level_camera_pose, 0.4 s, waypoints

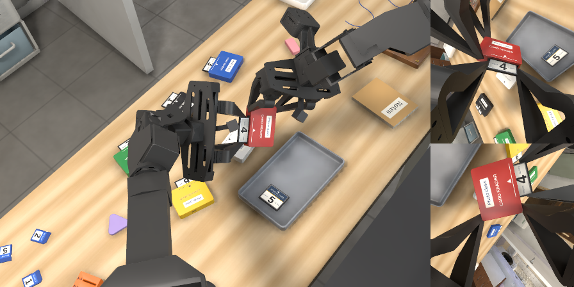R 13 648 517, -62 76 18, -77 -55 -33, 54. L -36 652 473, 53 69 49, -14 64 -75, 42. Camera 790, -9 82 56, 99 11 0
R503662379438576518423445467054 L491663368553569549486564425042

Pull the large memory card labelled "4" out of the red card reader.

R503662379438576518423445468044 L490662368554569549486564425032
